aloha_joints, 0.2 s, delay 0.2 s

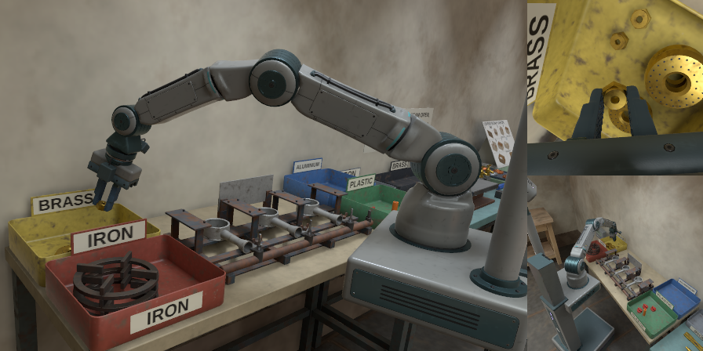R joints -25 64 -16 56 19 43 85, 779 230 87, 32 9 -94, -92 -23 -33, 23. Torso joints 574. Base. Camera -30 960 470, 44 -86 -26, -87 -48 9
[-0.435, 1.109, -0.276, 0.972, 0.325, 0.755, 1.477, 0.21, 0.574, 0.000, 0.000, 0.000]

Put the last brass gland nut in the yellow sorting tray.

[-0.399, 1.408, -0.304, 0.578, 0.362, 0.776, 1.662, 0.00, 0.574, 0.000, 0.000, 0.000]
